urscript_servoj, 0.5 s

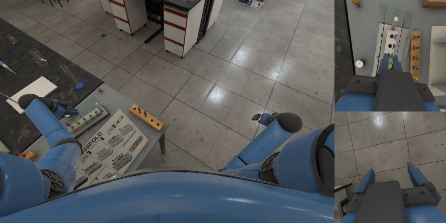R joints 52 -1 125 6 -96 -11, 357 -529 225, 37 -30 -88, -63 -78 0, 94. L joints 44 31 67 23 -100 -90, 526 522 157, 25 -30 -92, -77 -64 0, 15. Torso joints 827. Base. Camera 96 -4 885, 48 -3 -88, -6 -100 0
servoj([0.9005, -0.0228, 2.1771, 0.1010, -1.6692, -0.1860]) # right
rq_move(0) # right
servoj([0.7645, 0.5470, 1.1772, 0.4089, -1.7369, -1.5741]) # left
rq_move(216) # left
set_torso([0.827])
set_base([0.000, 0.000, 0.0000])

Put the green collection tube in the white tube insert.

servoj([0.7607, 0.5479, 1.1431, 0.4041, -1.7075, -1.5812]) # left
rq_move(254) # left
set_base([0.000, 0.000, 0.0002])
